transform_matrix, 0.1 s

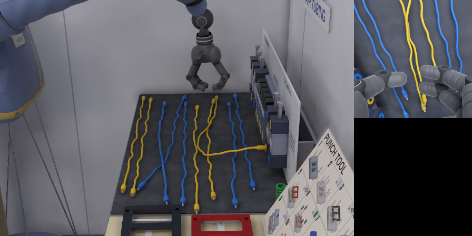R 797 76 117, 9 1 -100, -92 38 -7, 20, tips 0 -22 159, 15 21 160, -15 20 160. Base. Camera 773 -1792 821, -5 91 -40, 100 4 -3
matrix: -0.375 -0.923 0.087 0.797 -0.926 0.377 0.014 0.076 -0.046 -0.075 -0.996 0.117; gripper: 0.020; thumb: 0.000 -0.022 0.159; index: 0.015 0.021 0.160; middle: -0.015 0.020 0.160
base: 0.000 0.000 0.000

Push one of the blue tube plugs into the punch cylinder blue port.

matrix: -0.522 -0.849 0.083 0.799 -0.852 0.524 -0.007 0.043 -0.038 -0.074 -0.997 0.123; gripper: 0.019; middle: -0.015 0.021 0.160
